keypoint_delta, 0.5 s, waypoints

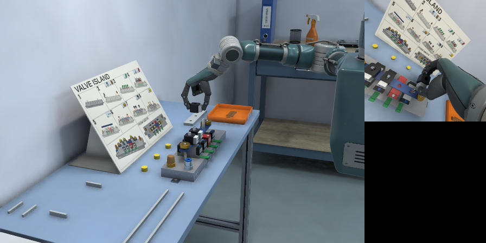R 44 405 1271, -2 100 0, -93 -2 36, 36, tips 15 22 124, 24 73 125, 7 73 125, -10 42 56, -22 42 51. Base. Camera 556, 0 34 94, 100 1 0

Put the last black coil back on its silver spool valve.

R528516490488499503515500493t501511498i499494499m500494499r500500500l500500500 B500500500
